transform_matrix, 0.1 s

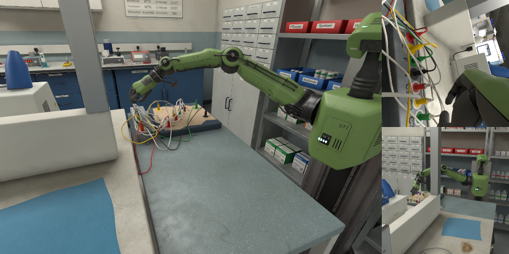R 639 -602 108, 32 -48 -82, 88 47 8, 6, tips 18 32 106, 18 62 108, 6 44 74, -10 40 66. Base. Camera 822 272 411, -43 -79 -45, -88 47 1
matrix: -0.345 0.880 0.325 0.639 0.745 0.468 -0.476 -0.602 -0.571 0.077 -0.817 0.108; gripper: 0.006; thumb: 0.018 0.032 0.106; index: 0.018 0.062 0.108; middle: 0.006 0.044 0.074; ring: -0.010 0.040 0.066
base: 0.000 0.000 0.000

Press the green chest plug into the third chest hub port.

matrix: -0.336 0.884 0.326 0.640 0.744 0.461 -0.484 -0.603 -0.578 0.080 -0.812 0.103; thumb: 0.017 0.032 0.106; index: 0.017 0.062 0.108; middle: 0.006 0.044 0.075
